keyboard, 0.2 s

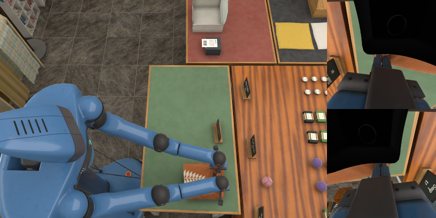R 249 1612 247, 10 99 2, 99 -10 10, 7. L 249 1613 367, 11 99 -1, -99 11 10, 8. Base. Camera 1699, -4 90 43, 100 5 0

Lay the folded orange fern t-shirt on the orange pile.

R> x3 L> x1
